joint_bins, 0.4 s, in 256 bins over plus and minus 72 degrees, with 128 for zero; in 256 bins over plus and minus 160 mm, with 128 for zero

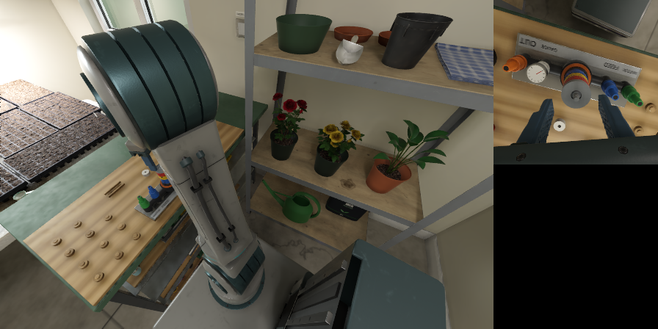R joints 4 6 -11 114 2 60 -43, 449 -98 1008, 0 0 -100, -46 89 0, 54. Torso joints 449. Base. Camera -33 85 1458, 37 -55 -75, -83 -56 0

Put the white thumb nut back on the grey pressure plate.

132 142 137 105 128 137 64 125 128 128 128 128
